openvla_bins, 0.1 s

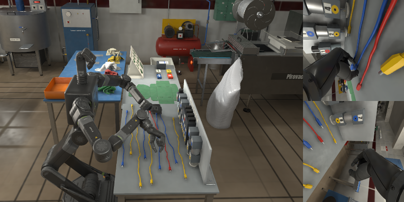R 39 284 1522, 1 96 -27, 100 0 5, 3, tips 15 33 123, 16 59 124, 6 43 74, -10 40 66, -21 39 59. L 44 105 2247, -4 30 95, -100 -2 -4, 12, tips 15 -28 124, 15 -66 126, 7 -43 73, -10 -41 65, -21 -39 59. Base. Camera 1181, 3 -88 -48

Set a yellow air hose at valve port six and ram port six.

128 128 128 128 128 128 30 128 128 128 128 128 128 128 128 128 128 128 128 128 128 128 128 128 128 128 128 128 31 128 128 128 128 128 128 127 128 129 128 128 128 128 128 128 128 128 128
